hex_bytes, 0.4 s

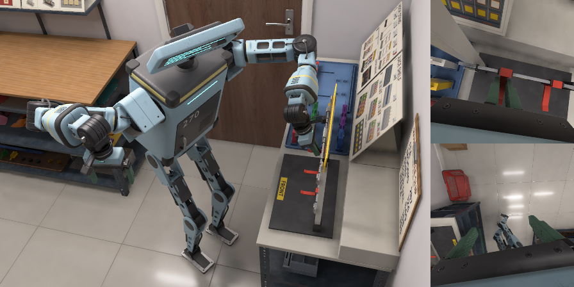R -421 1013 898, -1 100 0, -99 -1 10, 110. L 281 1301 1230, 42 90 -12, -26 0 -96, 13. Base. Camera 1448, -7 70 71, 100 10 0

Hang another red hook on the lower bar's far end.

8008008008008008000007BE800876800800800FFF800800800
